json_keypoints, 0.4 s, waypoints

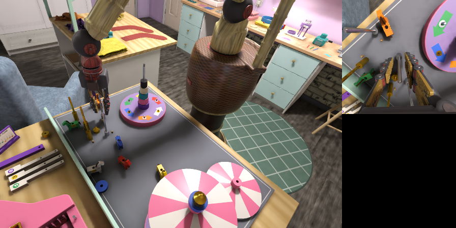R 692 178 70, -1 0 -100, -98 17 1, 30. Camera 638 780 618, -29 -66 -70, -95 29 12
{"arm": {"points": [693.5, 178.4, 190.2, 717.0, 173.6, 70.0, 667.4, 182.3, 70.5]}}

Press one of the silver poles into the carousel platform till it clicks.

{"arm": {"points": [691.5, 177.3, 162.4, 700.9, 175.6, 42.4, 680.8, 179.2, 42.5]}}
